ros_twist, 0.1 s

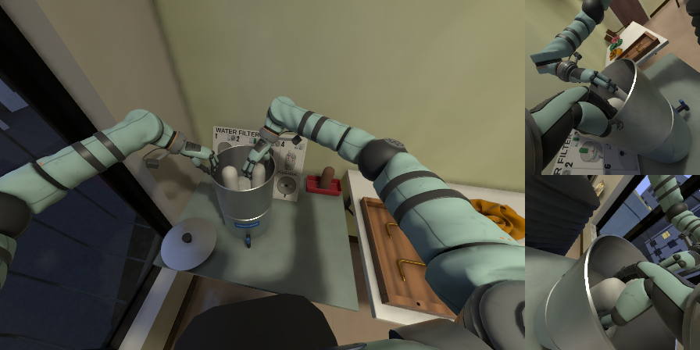R 514 -65 300, 0 1 -100, -50 87 1, 57, tips 13 4 104, 18 74 105, 3 74 105. L 511 86 328, 0 -14 -99, -1 99 -14, 0, tips 13 -35 104, 17 -44 104, 3 -43 105. Base. Camera 105 -13 727, 67 -11 -73, -16 -99 1

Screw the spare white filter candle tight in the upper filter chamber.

right_twist: {linear: {x: 0.002, y: -0.003, z: 0.002}, angular: {x: -0.02, y: -0.03, z: 1.33}}
right_gripper: {position: 0.050}
right_thumb: {thumb_x: 0.001, thumb_y: 0.057, thumb_z: 0.000}
right_index: {index_x: 0.000, index_y: -0.049, index_z: 0.000}
right_middle: {middle_x: 0.000, middle_y: -0.052, middle_z: 0.000}
left_twist: {linear: {x: 0.002, y: 0.005, z: -0.001}, angular: {x: 0.00, y: 0.00, z: 0.00}}
left_gripper: {position: 0.000}
left_thumb: {thumb_x: 0.000, thumb_y: 0.000, thumb_z: 0.000}
left_index: {index_x: 0.000, index_y: 0.000, index_z: 0.000}
left_middle: {middle_x: 0.000, middle_y: 0.000, middle_z: 0.000}
cmd_vel: {linear: {x: 0.000, y: 0.000}, angular: {z: 0.00}}
